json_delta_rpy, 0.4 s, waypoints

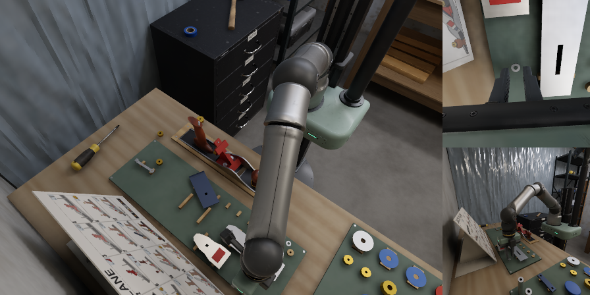R 673 216 859, 0 0 -100, -100 0 0, 19. Base. Camera 846 237 1639, -46 -34 -82, -62 78 3

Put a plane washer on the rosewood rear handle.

{"arm": {"position": {"x": 0.5, "y": -0.8, "z": -17.5}, "rotation": {"roll": 0.0, "pitch": -0.1, "yaw": 0.1}}, "base": {"forward": 0.0, "left": -0.1, "turn_left": 0.0}}
